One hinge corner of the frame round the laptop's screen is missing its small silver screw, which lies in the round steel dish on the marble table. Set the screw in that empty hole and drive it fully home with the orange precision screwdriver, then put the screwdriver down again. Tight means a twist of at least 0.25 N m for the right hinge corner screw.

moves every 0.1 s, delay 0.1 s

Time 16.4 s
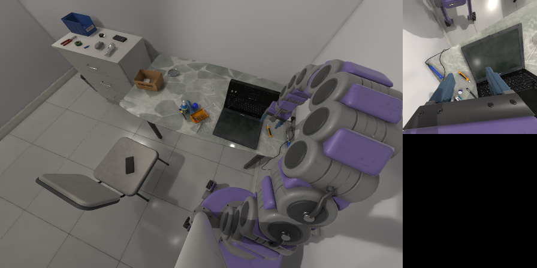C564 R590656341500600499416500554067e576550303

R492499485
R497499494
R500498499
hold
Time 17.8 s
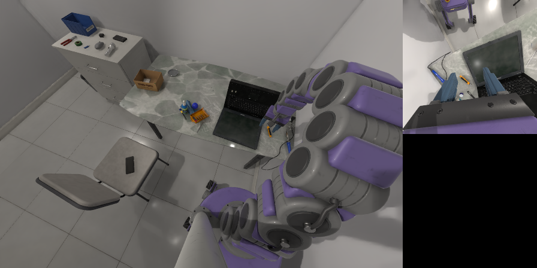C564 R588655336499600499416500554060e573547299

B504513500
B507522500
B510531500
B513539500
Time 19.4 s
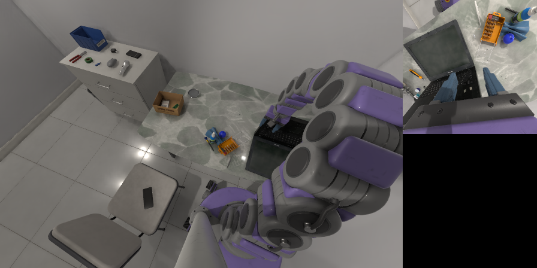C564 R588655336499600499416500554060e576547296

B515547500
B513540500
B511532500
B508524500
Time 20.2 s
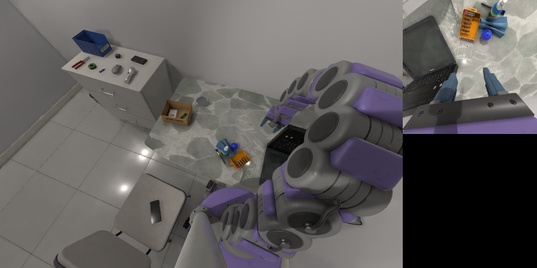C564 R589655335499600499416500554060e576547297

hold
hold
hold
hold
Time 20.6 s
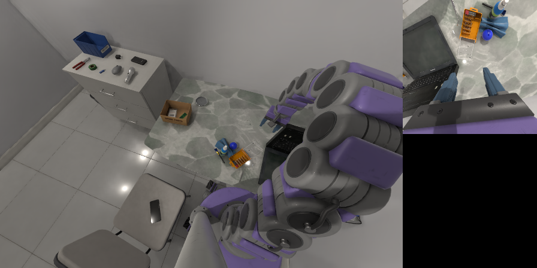C564 R588655336499600499416500554060e574547299

hold
hold
hold
R506501492499507503500
R512504484498514506497
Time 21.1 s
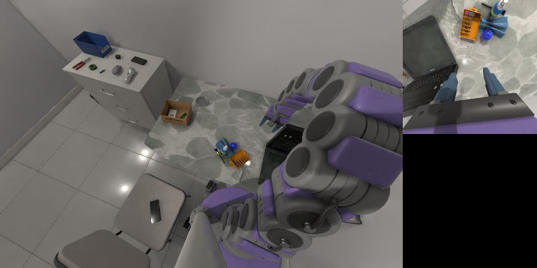C564 R587655336499600499416500554060e573547299

R517507476498521509500
R519508471497526512500
R520508471496528513500
R519508473497528513496
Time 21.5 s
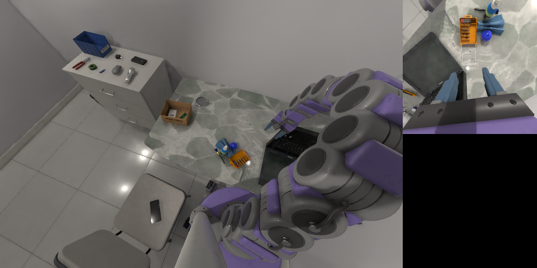C564 R594658327486599498436493576057e587550294

R518508475498528514500
R517507476498528514500
R518506478498528514500
R519505480498528514496
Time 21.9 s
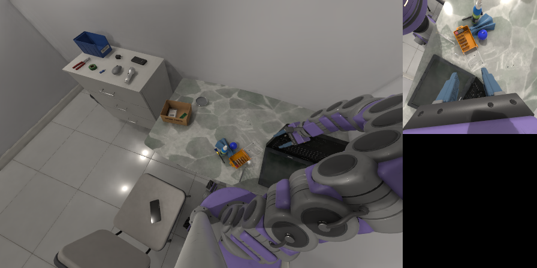C564 R602662317466594504476487596053e605556282

R521505483499527515500
R523506485500527515500
R526506486501527514500
R530505487502528514496
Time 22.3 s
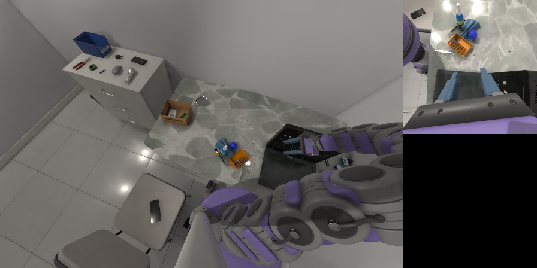C564 R611665310451585520520488597049e621564267

R535505487503528514500
R539507487504528514500
R545509486504527513500
R550509484505527512496
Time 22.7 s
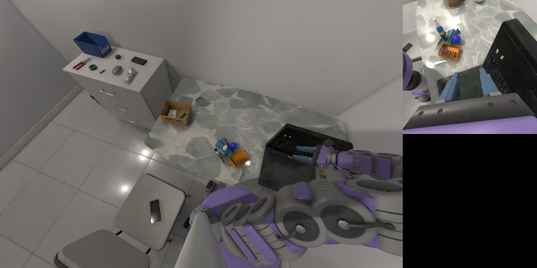C564 R626668305447572545560494580045e633576249

R553510482507527511500
R555510480508525510500
R556511478507523507500
R556511478507521505496e514534482
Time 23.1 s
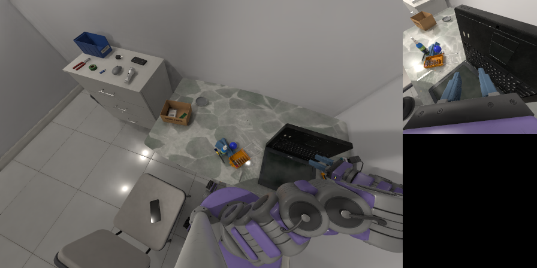C563 R649673297458557570586501550041e640592236

R554510475508520504500e515536481
R554511473508518503500
R554510472507517500500
R552508472507516499500
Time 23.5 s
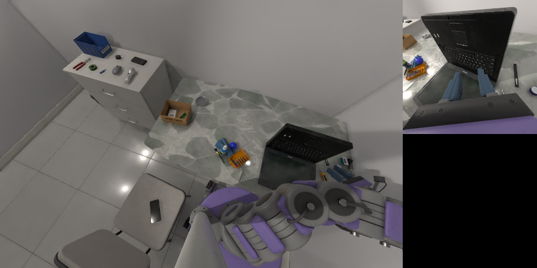C563 R674678286477546586597504523037e645608228

R543505475507513498500
R533504479506509497497
R522502486504506498500
R515499491502505498500
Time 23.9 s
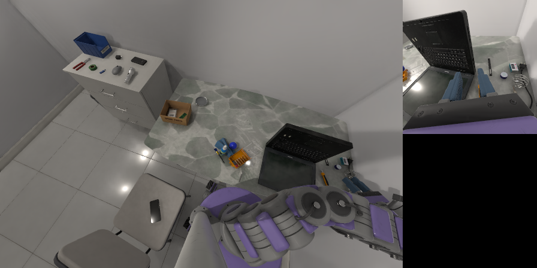C563 R693682274494539592600502505035e649623219

R506499497
R500499501501501499500
Re506495495
R498498500
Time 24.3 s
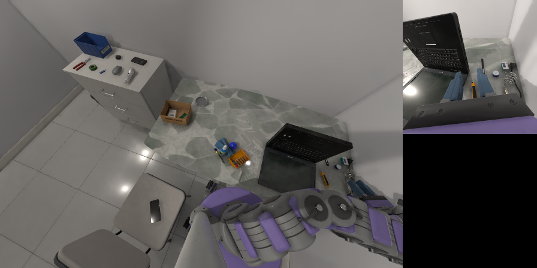C563 R697682271499537593600500501034e650625217

hold
hold
hold
hold
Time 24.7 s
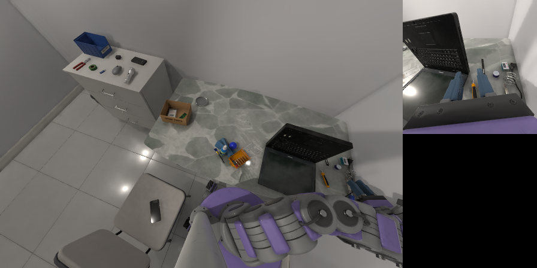C563 R697682271499536593600500501034e651623215

hold
hold
R497498501
hold
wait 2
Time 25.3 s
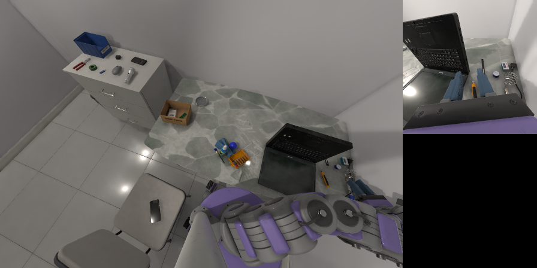C563 R697682272500536593600500501034e651623216

R498500500
R498505500e501510500
R499512500e501518500
R499519499e502524500
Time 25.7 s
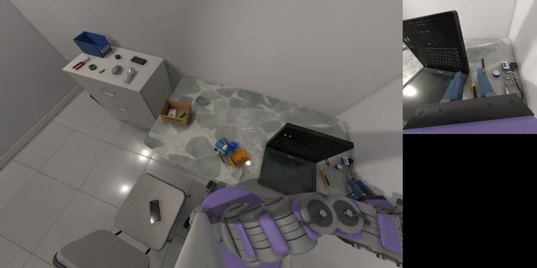C563 R697682272499536593600500501034e651621216

R499523500e502528500
R498528500e502532500
R498529500e501533501
R499524499e501529500
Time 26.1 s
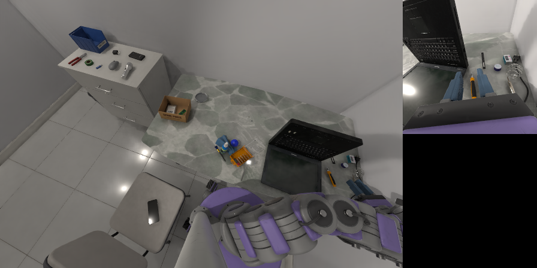C563 R697683272499536593600500501034e651622216

R499521499e501526500
R499520500e502524499
R499519500e501524500
R499516499e501521500
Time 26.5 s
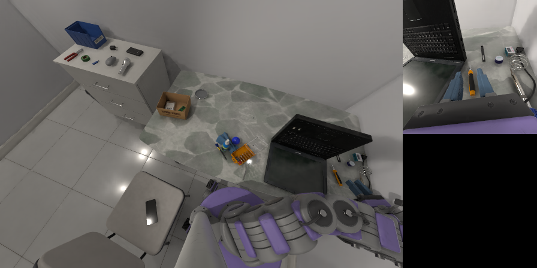C563 R697684272499536593600500501034e651623216

R499510500
R499503500
hold
hold
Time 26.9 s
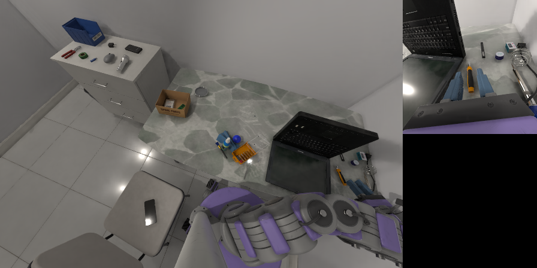C563 R697683272499536593600500501034e651624216

hold
R498500501
R497507506
R495515512
R495516512
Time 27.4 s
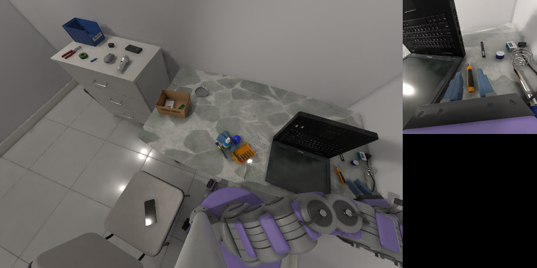C563 R697685273499536593600500501034e651625217

R495511509
R497505504
hold
R498499500
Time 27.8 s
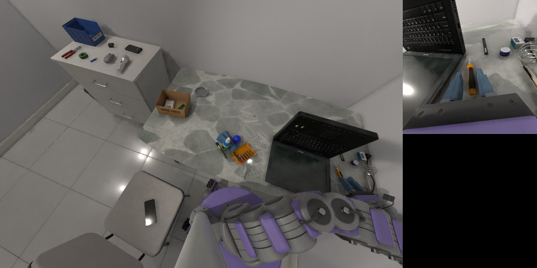C563 R696690277499536593600500501034e652628219

hold
hold
R499500499
R499502500
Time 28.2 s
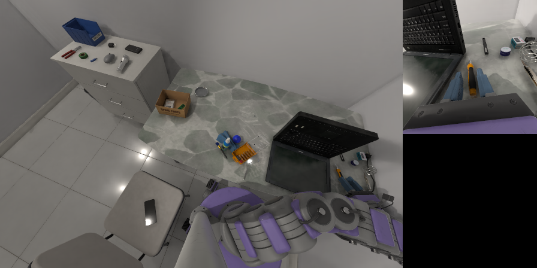C563 R695690277499536593600500501034e652628219

R499503500
R499504500
R499503499
R499503500
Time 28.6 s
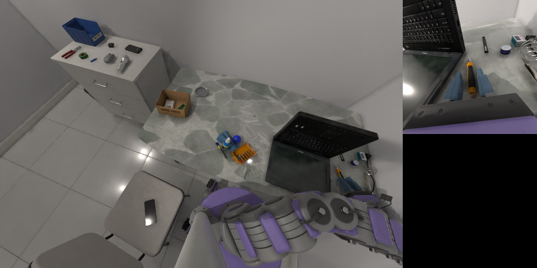C563 R695692277499536593600500501034e652630219

R499502500
R499498500
hold
hold
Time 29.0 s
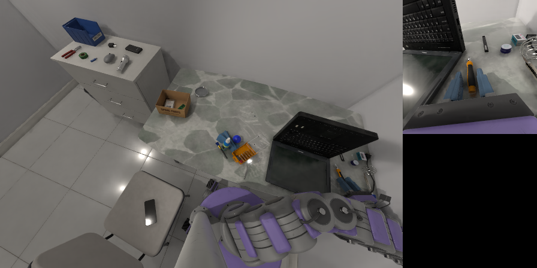C563 R696693277499536593600500501034e652631219

hold
hold
hold
R499498500499500500492
R499498501
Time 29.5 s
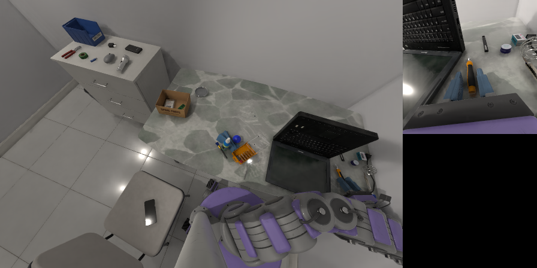C563 R696693277499537593600500501033e652631219

R499498501
R499498500500500500474
R500498500
hold
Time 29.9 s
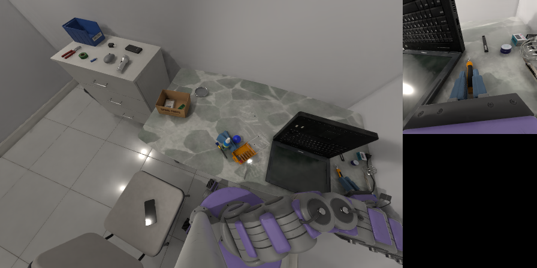C563 R696693277499537593600500501016e652630220

R499499500
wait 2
R498488499
R497478496500501500500
R491479484500503499500
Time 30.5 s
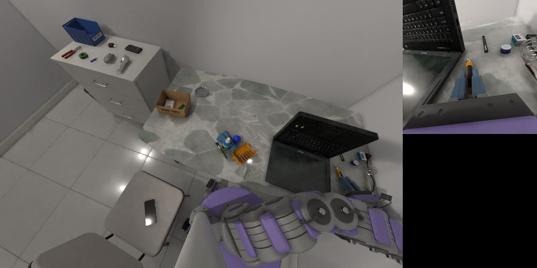C563 R696691277499537593600500500015e652629219

R484486470500506499500
R479492460500508500500
R477496458501508500500
R476500457501508500500e477489456
